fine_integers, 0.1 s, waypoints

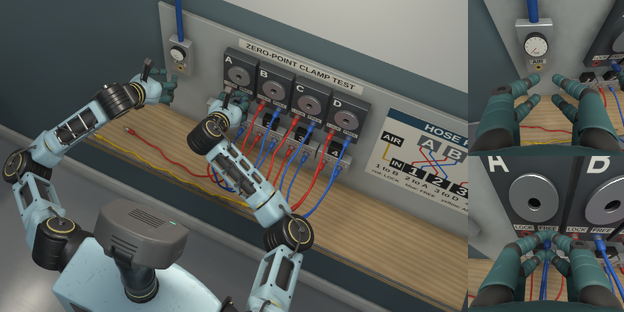R 637 70 295, 90 4 -44, 4 -100 1, 0, tips 19 -3 130, 19 6 133, -19 6 132, -19 -6 132. L 594 261 315, 84 -10 -53, -12 -99 0, 17, tips 19 17 131, 19 -16 131, -19 -17 131, -19 17 131. Base. Camera -239 -321 1559, 48 22 -85, 44 -90 2
63711,6969,29482,-26527,-647,-16483,0,1858,-329,13026,1857,603,13298,-1857,552,13150,-1857,-646,13192,59411,26137,31481,26885,-1554,14993,1683,1857,1661,13119,1857,-1642,13115,-1857,-1654,13135,-1857,1682,13089,0,0,0

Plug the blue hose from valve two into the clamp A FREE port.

63685,6985,29508,-26655,-525,-16340,29,1858,-1217,13040,1857,982,12945,-1857,1014,12955,-1857,-1016,12945,58600,26734,29115,27227,-280,15427,1607,1857,1678,13125,1857,-1648,13110,-1857,-1744,13168,-1857,1713,13098,0,-1,0
